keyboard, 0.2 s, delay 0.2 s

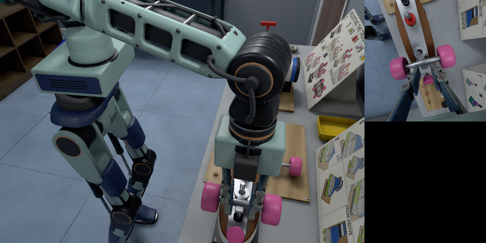R 88 450 309, 0 100 0, 96 0 -28, 28. Base. Camera 684, -3 63 78, 100 4 0

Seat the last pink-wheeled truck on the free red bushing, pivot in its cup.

> d19 r19 w31
